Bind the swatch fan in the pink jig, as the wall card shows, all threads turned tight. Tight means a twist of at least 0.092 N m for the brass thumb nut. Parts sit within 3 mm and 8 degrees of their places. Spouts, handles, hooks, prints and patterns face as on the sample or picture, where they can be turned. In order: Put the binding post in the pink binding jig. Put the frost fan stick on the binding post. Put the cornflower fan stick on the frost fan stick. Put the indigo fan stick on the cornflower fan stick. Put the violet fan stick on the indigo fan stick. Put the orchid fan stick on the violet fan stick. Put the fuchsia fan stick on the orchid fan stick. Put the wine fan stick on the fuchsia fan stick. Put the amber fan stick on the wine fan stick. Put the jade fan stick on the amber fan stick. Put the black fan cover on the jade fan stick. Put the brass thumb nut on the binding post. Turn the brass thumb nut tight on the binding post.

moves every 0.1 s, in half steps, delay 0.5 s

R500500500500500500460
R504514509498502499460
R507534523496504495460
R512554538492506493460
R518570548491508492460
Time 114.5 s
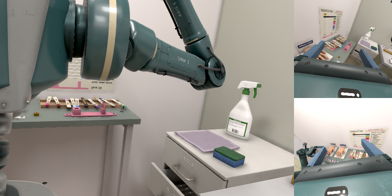C512 R461462451422519560561504579110e545515419 L372512437561519577579495439110e338565355

R519580554490508489460
R520584556488508488463
R520584556488510488500
R520584556490510489500
R520584556490510489500
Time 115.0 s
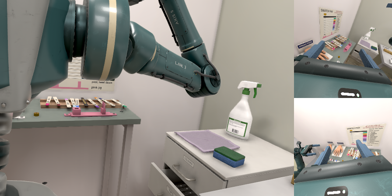C512 R463470457425524562564504577076e542521420 L372512437561519577579495439110e338565355

R518584555490508489500
R519584554490508489500
R519586554489508491500
R521586555489510491500
R519586554488510488500
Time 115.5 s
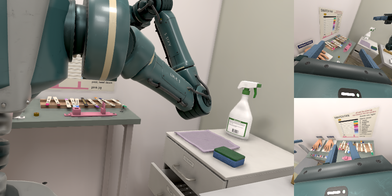C512 R468493472433537564570505571034e538536415 L372512437561519577579495439110e338565355

R518586552490508489500
R519586551490508489500
R519588551490508489500
R519588551492508490500
R518588548491508492500e484516504
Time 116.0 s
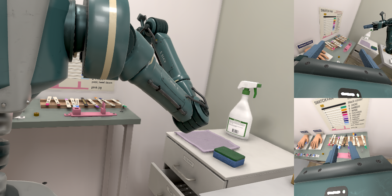C512 R473516487442549565576504565034e536543409 L372512437561519577579495439110e338565355

R517588545491508492500e480518507
R515588542492506490500e481516508
R514588539493506491500e480514509
R513576533494506494500e481512508
R510558527496504495500e483508509
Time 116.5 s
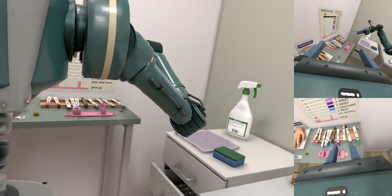C512 R478540501452560564581502559034e535545408 L372512437561519577579495439110e338565355

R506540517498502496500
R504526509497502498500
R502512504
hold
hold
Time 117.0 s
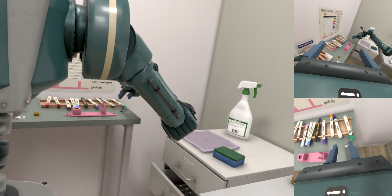C512 R481562511459567562584500555034e529550411 L372512437561519577579495439110e338565355

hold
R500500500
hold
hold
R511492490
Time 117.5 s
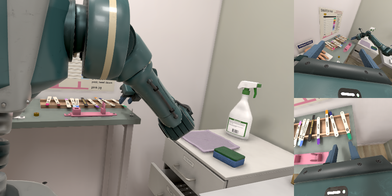C512 R482567513461569561584500554034e528550412 L372512437561519577579495439110e338565355

R523486477
R536490463
R541498455498500499500
R538502460
R530504469
R520506479
R512502488
hold
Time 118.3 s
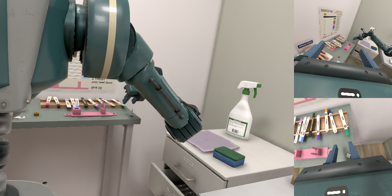C512 R488565507461569561584500554034e532549407 L372512437561519577579495439110e338565355

hold
R500502500
hold
hold
hold
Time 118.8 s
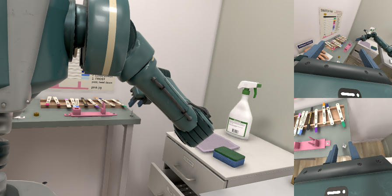C512 R494566501461569561584500554034e537548399 L372512437561519577579495439110e338565355

hold
R495512509498500499480
R491524515
R490530517
R492530514
R494524510
R496516507
R498508503
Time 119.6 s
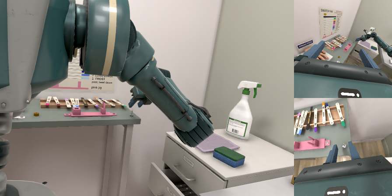C512 R493567502461570560584500554031e537548399 L372512437561519577579495439110e338565355

hold
hold
R500500500500500500486
hold
hold
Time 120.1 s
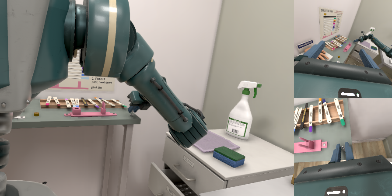C512 R491573505461570560584500554014e534550402 L372512437561519577579495439110e338565355

hold
hold
hold
R493476496500496500500e501498503
R482452491500490500500
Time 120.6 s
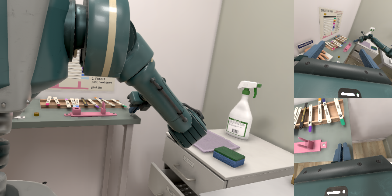C512 R491574505462570560584500554004e534550402 L372512437561519577579495439110e338565355

R462438482500484500500
R444438473500480500500
R427450466500478500500
R418464462500478500500
R413480459500478500500e484508516
R411488458500478500500e479514515
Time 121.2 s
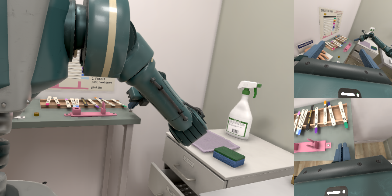C512 R489567504459570558582500558003e534549403 L372512437561519577579495439110e338565355

R411498458499480502500e476516516
R411506458499480502500e473518514
R414518460500478500500
R422524463500480500500
R440526471500484500500
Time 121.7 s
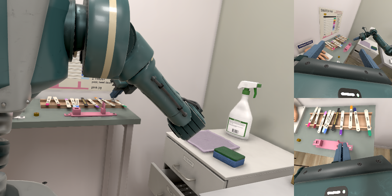C512 R468557494448570549569499573003e534547407 L372512437561519577579495439110e338565355

R460522481500490500500
R478516489500494500500
R489508496
R497504498
hold
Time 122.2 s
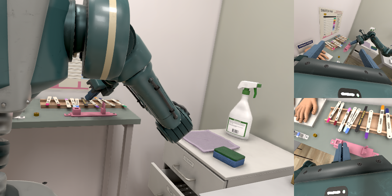C512 R446561483440570539554500584003e526552411 L372512437561519577579495439110e338565355

hold
hold
hold
hold
hold
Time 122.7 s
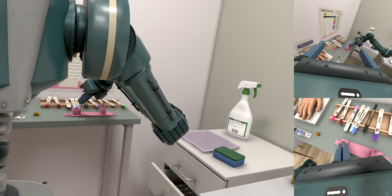C512 R441564480439570537551500586003e524554411 L372512437561519577579495439110e338565355

R488502509500498500500
R475504515
R473506514
R481506512
R489506507
R493506503
R497506501
R500506500
R500506500
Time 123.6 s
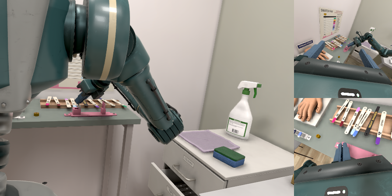C512 R437565483439570536550500586003e520555414 L372512437561519577579495439110e338565355

R500506500
R500508500
R500510500
R500506500
hold
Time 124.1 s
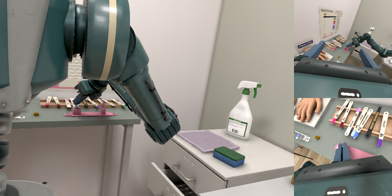C512 R436566484439570536550500586003e519555414 L372512437561519577579495439110e338565355

hold
R500500500499500502511
hold
hold
hold
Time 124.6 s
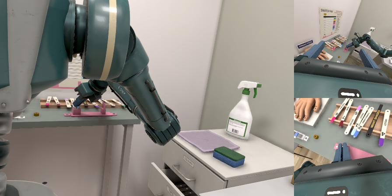C512 R436568484439570536550500586003e519556413 L372512437561519577579495439110e338565355

R500494500
R500472504503502499500
R496448511504506498500e486494524
R492440525506516494500
R486446538510524492506
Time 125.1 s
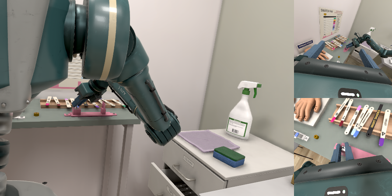C512 R436568484438570536550500586014e519556413 L372512437561519577579495439110e338565355

R485466545512528491500
R484486546513530489500
R486500547513530487500
R486506547513530487500
R484514546512530488500
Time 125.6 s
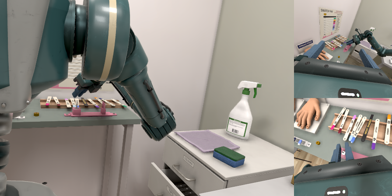C512 R434558488443570543557496582014e516555418 L372512437561519577579495439110e338566355

R482518545512528488500e473482530
R480522542512526488500e508440556
R486524538512524488500e525406571
R493530535510522492500e514404567
R494536529507520492500e495420551
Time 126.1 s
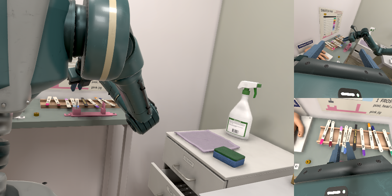C512 R430555500465568564576480562020e504554426 L372512437561519577579495439110e338566355

R496536523504514493500e486444536
R497524512502508497500e489468519
R498514503e496488507
R498506499500500500500e498494503
Re499498502
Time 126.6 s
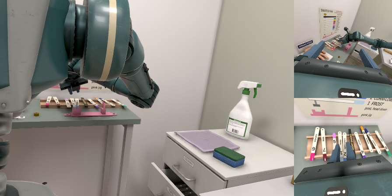C512 R426562511488563577585467541020e502538440 L372512437561519577579495439110e338566355

hold
R500500500
hold
hold
hold
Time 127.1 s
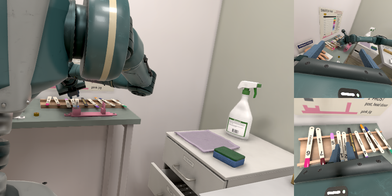C512 R425567513493562578586464536020e500530445 L372512437561519577579495439110e338566355

R492502514
R484504530
R480506542
R479510543
R482512534
R489512522e483492506
R495514509e494488506
R498514503e498492503
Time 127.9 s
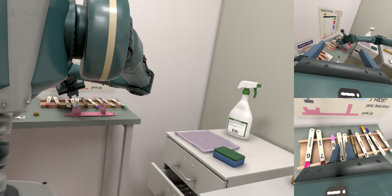C512 R424567516493562578586464536020e497530446 L372512437561519577579495439110e338566355

R498510499498500503500e503498499
R498506499498498508500
R500506500493500515500
R502508501493500519500
R502508501
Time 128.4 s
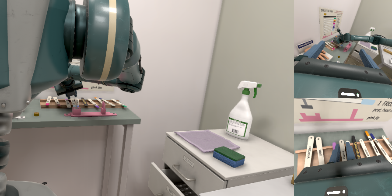C512 R420571524493562578586464536020e490529447 L372512437561519577579495439110e338566355

R499510497498500503500
R497504498499498502500
R497502498500496500500
R494502499500494500500
R490502497500494500500
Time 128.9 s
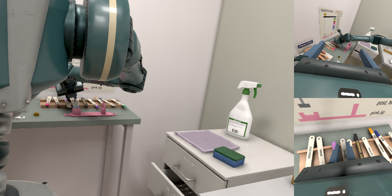C512 R420573524487564576589474537020e492529447 L372512437561519577579495439110e338565355

R490500494500494500500
R490500494499492502500
R494498499493492512500
R500498500488494523500
R503498502487498529500
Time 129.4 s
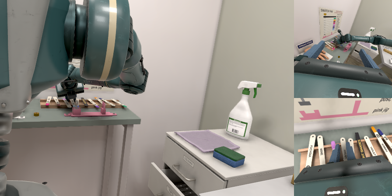C512 R419574523484564575588476540020e493530447 L372512437561519577579495439110e338565355

R502500504486500527500
R501500503492500516500
hold
hold
R500498500500500500490
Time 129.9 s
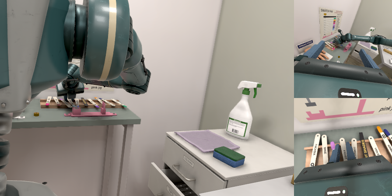C512 R417574522474566570587486546020e496530446 L372512437561519577579495439110e338565355

hold
hold
hold
hold
R500500500500500500494
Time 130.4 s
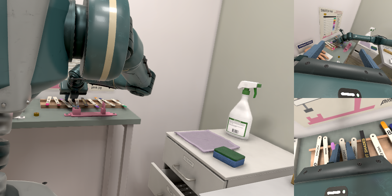C512 R417574523465566566588500547020e499530445 L372512437561519577579495439110e338565355

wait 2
R502474497500490500500
R506448490500478500500
R510440483500470500500
R513450478500464500500e550458498
R518462474499462502500
R519470472499462502500
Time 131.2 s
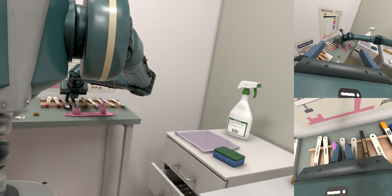C512 R417573523465566566588500548014e499530445 L372512437561519577579495439110e338565355

R520478470500462500500
R520484470500462500500
R521488468500462500500
R522492467500462500500
R522496467500462500500
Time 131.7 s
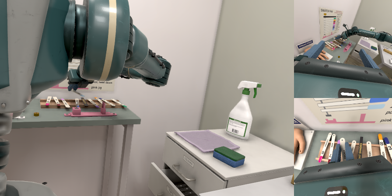C512 R421560517447566552570500571014e511521445 L372512437561519577579495439110e338566355

R524498468500462500500
R525500466500460500500
R523502465500460500500
R522502467500462500500
R524502468500462500500
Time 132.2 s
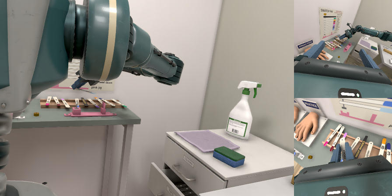C512 R427557509432566531542500591014e520518441 L372512437561519577579495439110e338566355

R525504466499462502500
R525504466501462503500
R524506468502462501500
R524510468500462500500
R524514468500464500500
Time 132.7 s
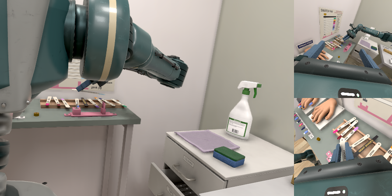C512 R434557500426567506508500600014e523519439 L372512437561519577579495439110e338566355

R522514471500466500500
R516514477500472500500
R511510486500482500500
R504506493501492498500
hold
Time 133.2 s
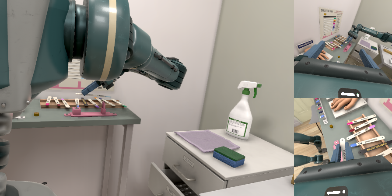C512 R441559491428566479473500596014e522521439 L372512437561519577579495439110e338566355

R500500500
hold
hold
hold
hold
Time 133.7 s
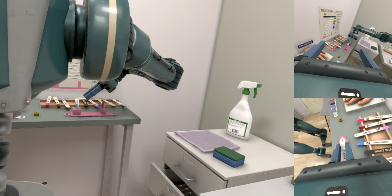C512 R444561487433566467456500590014e519522440 L372512437561519577579495439110e338566355

R496506495
R491510492501498498500
R491510492
R493508496499500497500
R498506499499500497500
hold
R500498500
hold
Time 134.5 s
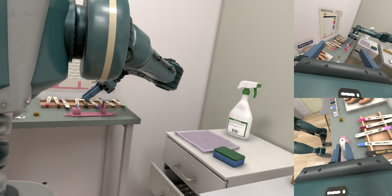C512 R443563486434567467455500589014e519522440 L372512437561519577579495439110e338566355

hold
hold
hold
R498502499
R498504496
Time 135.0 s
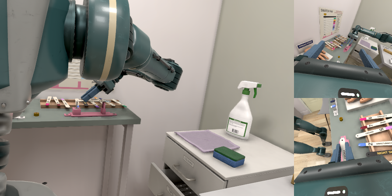C512 R443563486434568467455500589014e519522440 L372512437561519577579495439110e338566355

R498506496
R498508499
R498510499
R500510500
R500508500
R500506500
R500506500
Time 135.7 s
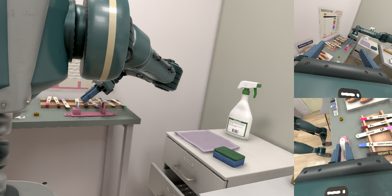C512 R442564485434568467455500589014e519523440 L372512437561519577579495439110e338566355

R500506500
R500508500
R500510500
R500510500
R500510500
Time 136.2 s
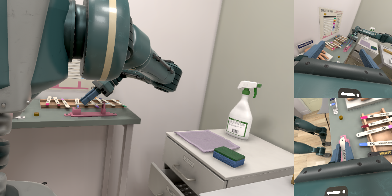C512 R442566485434568467455500589014e519523440 L372512437561519577579495439110e338566355

R500510500
R500512500
R500508500
R500504500
hold
